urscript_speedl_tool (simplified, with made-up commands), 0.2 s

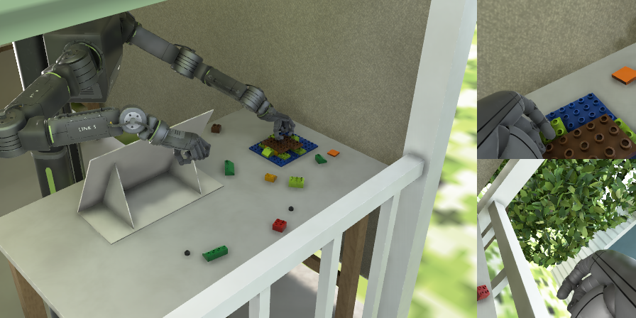R -108 803 1220, 34 94 -1, 94 -34 -1, 15, tips 14 20 91, 14 59 91, 5 37 62, -8 34 55, -17 33 50. L 168 1040 1734, 25 93 -28, -73 -1 -68, 18, tips 15 -18 90, 14 -60 91, 6 -37 61, -9 -34 52, -18 -33 48. Base. Camera 1077, 0 55 84, 100 0 0

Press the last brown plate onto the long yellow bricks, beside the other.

right: speedl(in_tool([0.000, 0.001, 0.001, 0.00, 0.00, 0.00]), a=5)
right: rq_move(207)
right: set_thumb([0.000, 0.000, 0.000])
right: set_index([0.000, 0.000, 0.000])
right: set_middle([0.000, 0.000, 0.000])
right: set_ring([0.000, 0.000, 0.000])
right: set_little([0.000, 0.000, 0.000])
left: speedl(in_tool([-0.008, -0.001, 0.015, 0.00, 0.00, 0.00]), a=5)
left: rq_move(195)
left: set_thumb([0.000, 0.000, 0.000])
left: set_index([-0.002, -0.004, 0.005])
left: set_middle([0.000, 0.000, 0.000])
left: set_ring([0.000, 0.000, 0.007])
left: set_little([0.000, 0.000, 0.000])
set_base([0.000, 0.000, 0.00])
